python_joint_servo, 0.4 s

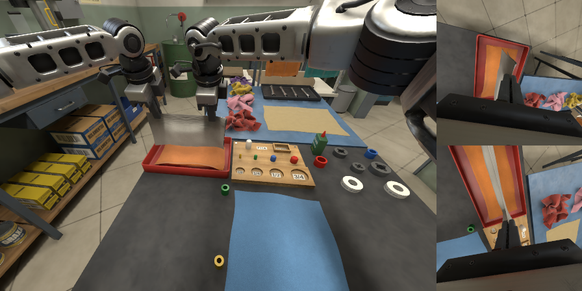R joints 112 -1 -111 59 -74 77 -27, 566 18 193, 27 -4 -96, 96 -10 27, 2. L joints 103 34 -94 76 90 -83 -53, 583 188 193, 27 -2 -96, 96 -10 27, 2. Torso joints 373. Base. Head 0 39. Camera 126 0 437, 78 0 -63, 0 -100 0
right.servo_j([1.957, -0.021, -1.939, 1.028, -1.296, 1.349, -0.480])
right.gripper.move(0.002)
left.servo_j([1.791, 0.591, -1.634, 1.331, 1.567, -1.454, -0.928])
left.gripper.move(0.002)
torso.move(0.373)
base.move(0.000, 0.000, 0.000)
head.move(0.000, 0.681)

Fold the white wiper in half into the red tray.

right.servo_j([1.874, -0.098, -1.965, 0.799, -1.343, 1.306, -0.604])
right.gripper.move(0.000)
left.servo_j([1.748, 0.491, -1.651, 1.129, 1.538, -1.358, -1.017])
left.gripper.move(0.001)
torso.move(0.374)
head.move(0.002, 0.681)
